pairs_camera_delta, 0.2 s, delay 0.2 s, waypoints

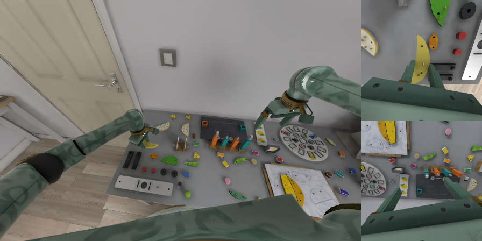R 380 17 512, 0 64 77, -99 11 -9, 110. L -197 126 663, 0 64 77, -36 72 -59, 34. Base. Head -8 50. Camera 667, 0 -64 -77

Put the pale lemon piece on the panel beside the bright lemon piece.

R: position x=+0 y=+0 z=+0 | L: position x=+20 y=+6 z=-35 rotation rx=-0.5 ry=+0.1 rz=+0.8 grip=-13 | head pan=-0.2 tilt=+0.1
